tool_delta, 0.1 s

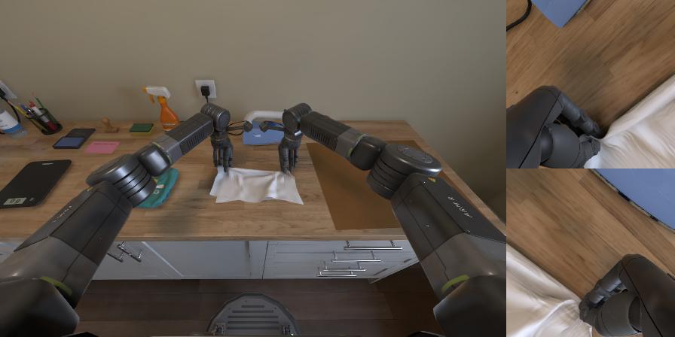R 120 545 487, 3 85 -53, -5 53 85, 0, tips 14 42 124, 19 49 125, 4 52 126, -12 47 122, -28 49 110. L -102 545 489, -4 85 -53, -7 -53 -85, 0, tips 13 -42 123, 22 -51 126, 4 -53 126, -12 -47 122, -28 -49 109. Base. Head 0 48. Camera 1480, 0 74 67, 100 0 0

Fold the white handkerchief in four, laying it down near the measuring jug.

R500501499500499500500t502497498i501508500m500508499r499515501l499512500 L499499499t503505499i499493500m500492499r499485501l500486501 E499499
